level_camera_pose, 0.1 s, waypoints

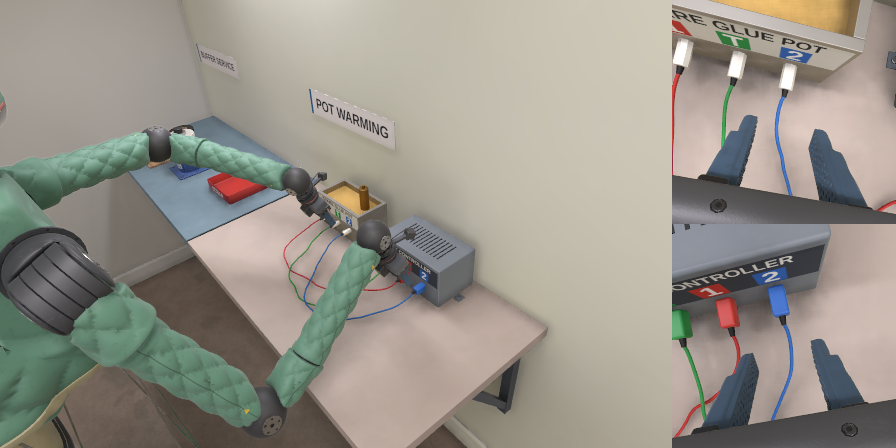R 91 902 981, 34 91 25, 59 0 -81, 46. L -125 903 1298, 35 90 26, 59 0 -81, 46. Camera 1967, -6 58 81, 99 10 0
R523726495534591525559500419046 L469726575535590526559500419046

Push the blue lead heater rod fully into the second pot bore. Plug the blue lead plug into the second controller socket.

R522725495534591524558500419046 L468725574535590526559500420046
